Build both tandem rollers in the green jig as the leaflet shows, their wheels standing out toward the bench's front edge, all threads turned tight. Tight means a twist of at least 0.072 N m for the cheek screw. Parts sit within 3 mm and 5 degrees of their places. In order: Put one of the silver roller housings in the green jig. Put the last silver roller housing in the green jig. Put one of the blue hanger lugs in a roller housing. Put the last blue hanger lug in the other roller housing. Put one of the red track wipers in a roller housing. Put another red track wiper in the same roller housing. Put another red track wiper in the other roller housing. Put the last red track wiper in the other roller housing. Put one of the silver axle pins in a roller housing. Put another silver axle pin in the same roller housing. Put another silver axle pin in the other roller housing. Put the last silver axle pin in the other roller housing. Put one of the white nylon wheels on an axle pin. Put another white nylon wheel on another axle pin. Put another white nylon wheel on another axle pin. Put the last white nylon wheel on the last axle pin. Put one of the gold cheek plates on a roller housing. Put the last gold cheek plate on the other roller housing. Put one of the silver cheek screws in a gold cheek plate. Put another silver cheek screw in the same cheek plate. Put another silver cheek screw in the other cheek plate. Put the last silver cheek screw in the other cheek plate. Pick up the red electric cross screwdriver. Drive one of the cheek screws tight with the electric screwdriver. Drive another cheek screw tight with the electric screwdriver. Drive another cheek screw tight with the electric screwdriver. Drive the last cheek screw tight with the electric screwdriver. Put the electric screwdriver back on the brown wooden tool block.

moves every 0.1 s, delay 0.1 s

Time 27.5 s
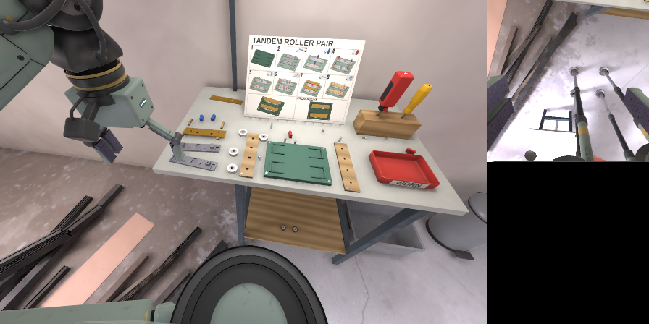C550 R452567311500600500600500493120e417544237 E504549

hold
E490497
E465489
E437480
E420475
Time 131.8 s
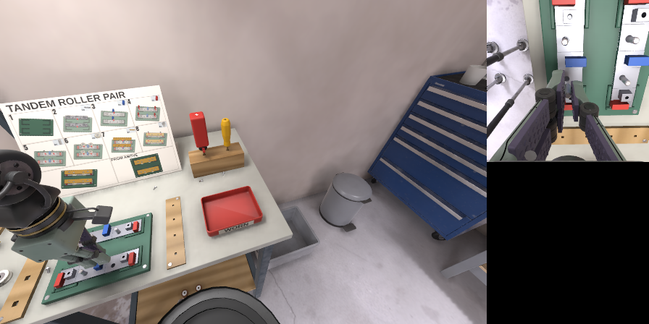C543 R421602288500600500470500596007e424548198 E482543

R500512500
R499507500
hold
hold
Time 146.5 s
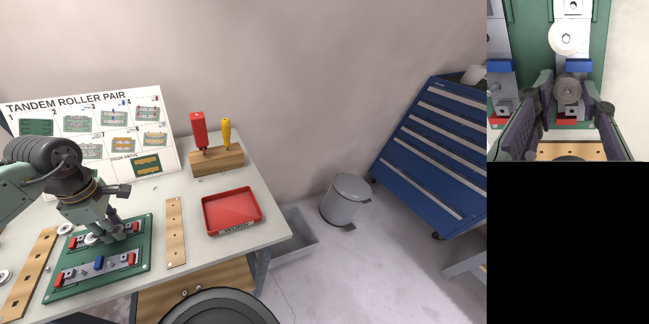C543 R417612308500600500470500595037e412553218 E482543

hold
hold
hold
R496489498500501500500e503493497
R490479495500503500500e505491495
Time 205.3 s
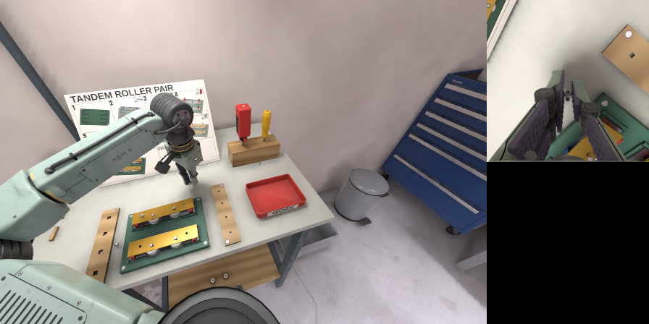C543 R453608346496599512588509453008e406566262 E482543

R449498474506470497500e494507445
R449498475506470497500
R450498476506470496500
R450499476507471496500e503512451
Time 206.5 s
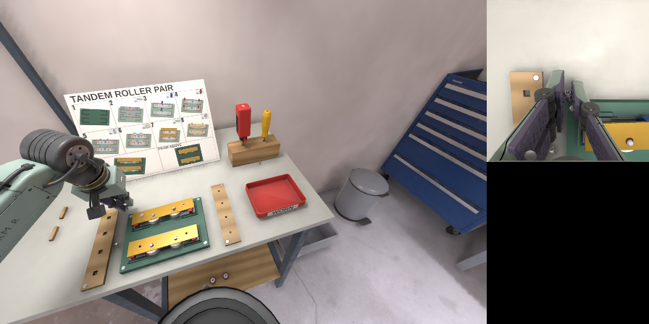C543 R415610327492596525595500530008e406575226 E482543

R501505500
R501514499
R501516498
R501509496
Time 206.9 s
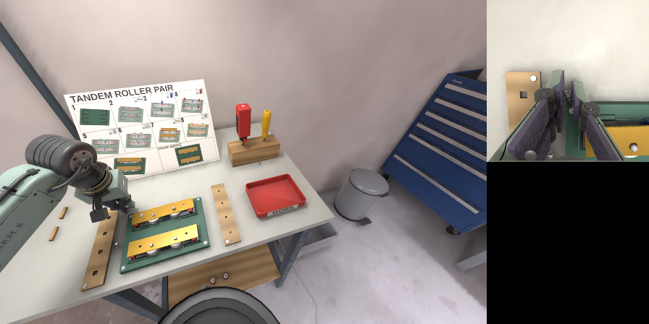C543 R415614327492596525595500530008e406577225 E482543

R502501496498500499500
R501497497495500498500
R501497497492500497500
R501497497489500496500
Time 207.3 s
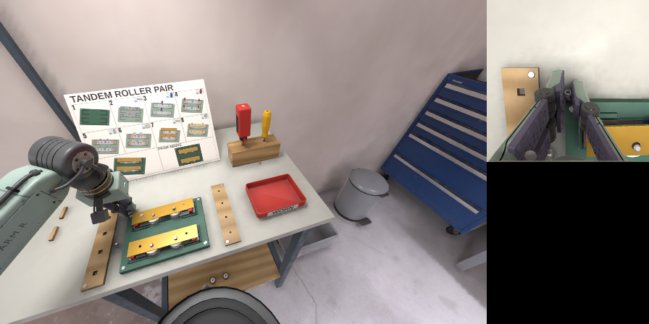C543 R415614326494598521595500530009e406577226 E482543

R501497497487500496500
R501498497486500496506e498478522
R501498497488500497500e500475517
Re502479507
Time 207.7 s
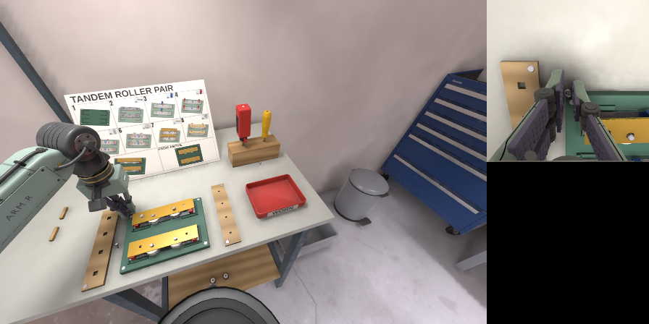C543 R416613325499600503595500530009e405571234 E482543

R500497499498500499500
R499493500
R506487501500500500490e501491502
R517482502e502485505
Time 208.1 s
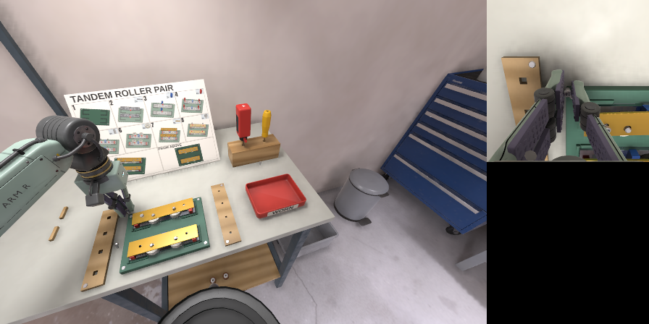C543 R417610325500600500595500530009e405564236 E482543

R532480502e502485507
R545483503e502486513
R553485503e502486516
R556486503e503484521
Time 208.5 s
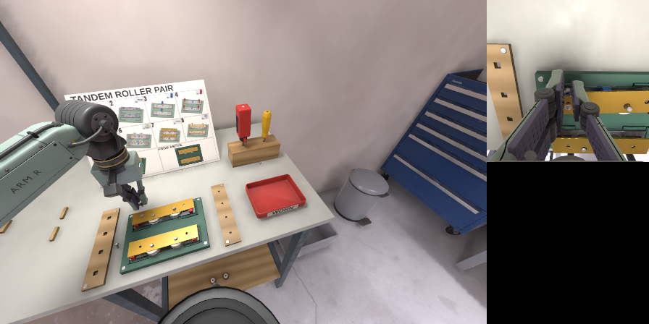C543 R431604326499600500595500530008e406559239 E482543

R553488503e504484522
R548490503e504487523
R538495503e504490520
R523502502
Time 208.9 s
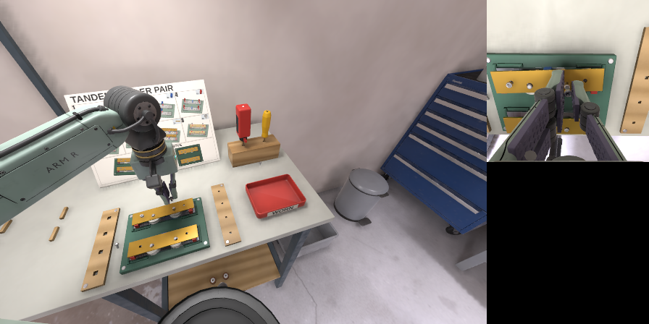C543 R452599327499600500595501530008e408552248 E482543

R511506500
R504504500
hold
hold
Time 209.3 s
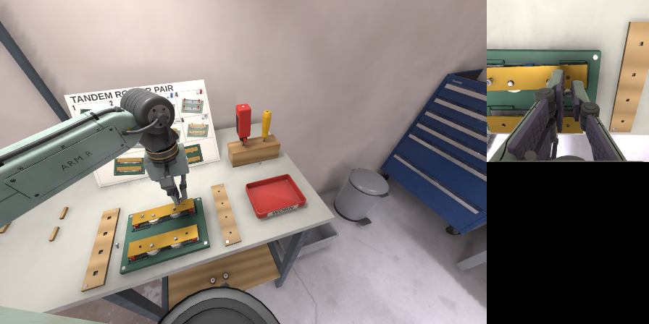C543 R456600327500600500595500530008e408551252 E482543

R500502500
R499505501
R499507501
R500507500
R500508500
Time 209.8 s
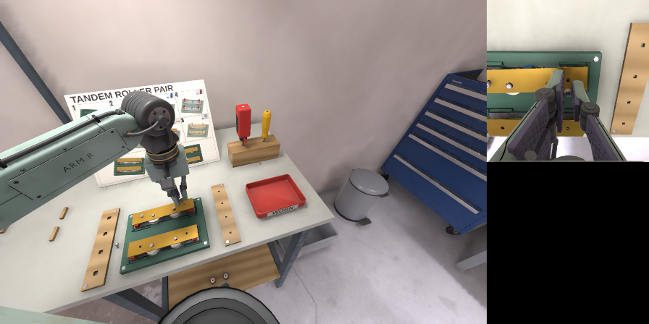C543 R456602327500600500595500530008e408552252 E482543

R500510500
R500509500
R500507500
R500506500
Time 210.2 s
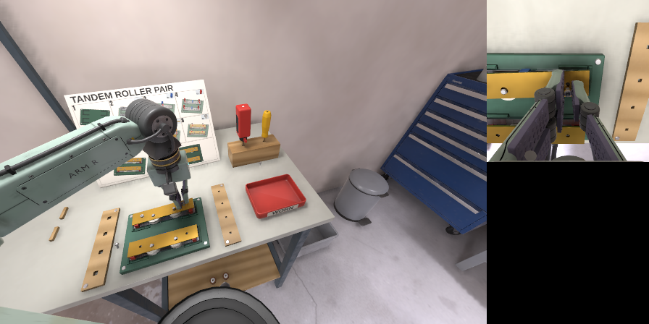C543 R456606327500600500595500530008e407555252 E482543

R500505500
R500506500
hold
R500506499
hold
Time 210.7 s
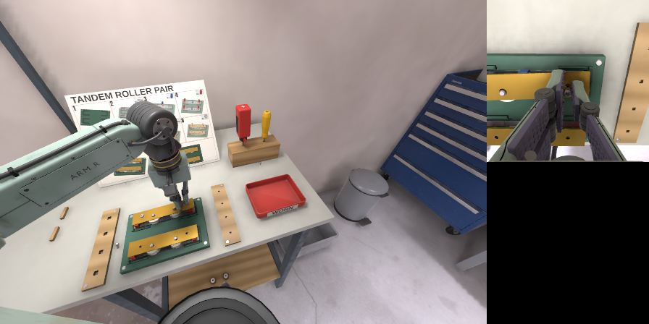C543 R456606327500600500595500530008e407555252 E482543

hold
hold
R500500500
R500494500
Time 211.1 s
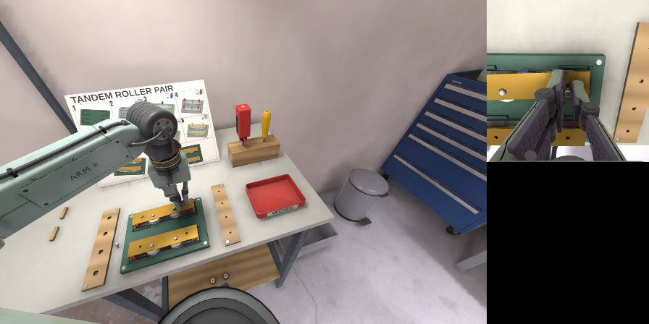C543 R456606327500600500595500530008e407555252 E482543

R500490500e502493499
R500488500e502492499
R500489500e502493499
R500490500
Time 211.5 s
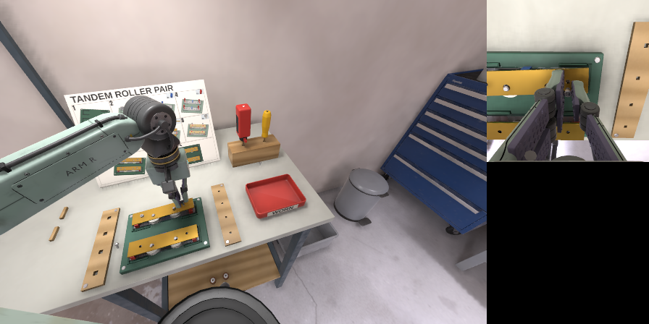C543 R456602327500600500595500530008e408552252 E482543

R500494500
R500498500
R500500500
hold
hold
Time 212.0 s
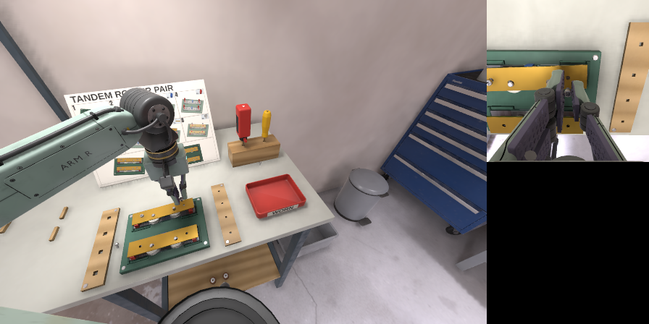C543 R456600327500600500595500530008e408551252 E482543

R500503500
R500505501
R499506501
R499507500
R500509500
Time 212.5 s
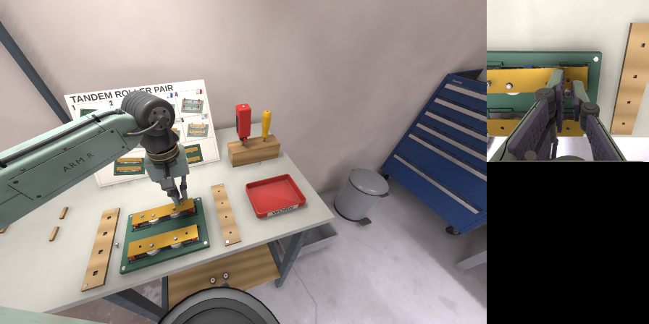C543 R456602327500600500595500530008e408553252 E482543

R500510500
R500509500
R500508500
R500506500
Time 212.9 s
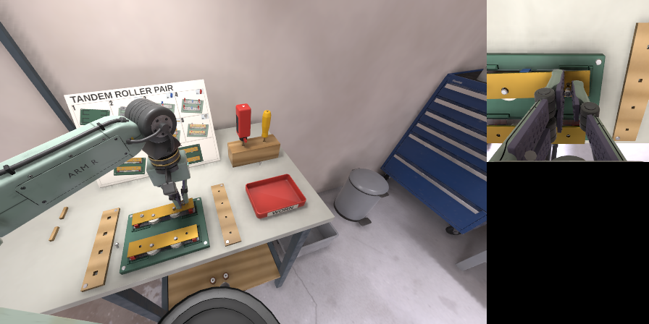C543 R456606327500600500595500530008e407554252 E482543

R500505500
R500506500
R500506499
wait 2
R500500499
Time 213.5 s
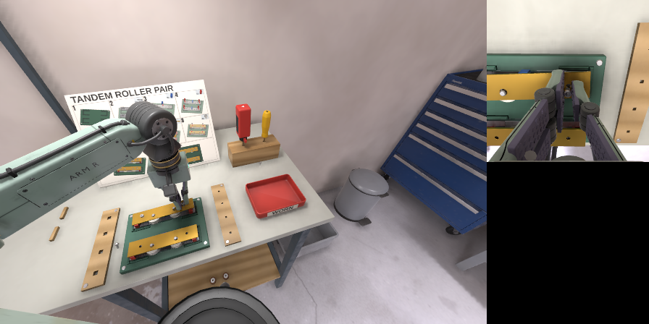C543 R456606327500600500595500530008e407555252 E482543

R501495499
R500490500
R500488500
R500489500e502492499
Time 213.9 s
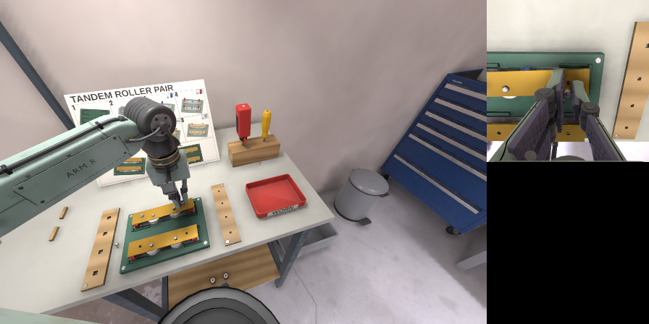C543 R456604327500600500595500530008e407554252 E482543

R500490500
R500493500500499500500
hold
hold
